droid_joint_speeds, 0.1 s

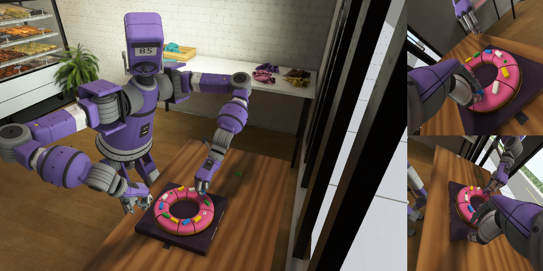R joints 113 96 -103 123 115 -56 -59, 328 -298 129, 0 0 -100, 28 96 0, 23, tips 15 28 125, 24 66 125, 6 66 126, -10 40 66. L joints 120 26 -119 106 103 -26 -17, 418 -49 94, -2 -3 -100, -8 100 -3, 7, tips 15 -35 124, 25 -56 125, 6 -57 125, -11 -43 56. Torso joints 462. Base. Camera 924 -733 855, -51 69 -51, 79 61 3

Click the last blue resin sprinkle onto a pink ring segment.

[0.00, 0.00, 0.00, 0.00, 0.00, 0.00, 0.00, 0.76, 0.000, 0.000, 0.000, 0.000, 0.000, 0.000, 0.000, 0.000, 0.000, 0.000, 0.000, 0.000, -0.02, -0.01, 0.01, -0.03, 0.00, 0.00, -0.02, 1.00, 0.000, 0.000, 0.000, 0.000, 0.000, 0.000, 0.000, 0.000, 0.000, 0.000, 0.000, 0.000, 0.000, 0.000, 0.000, 0.00]
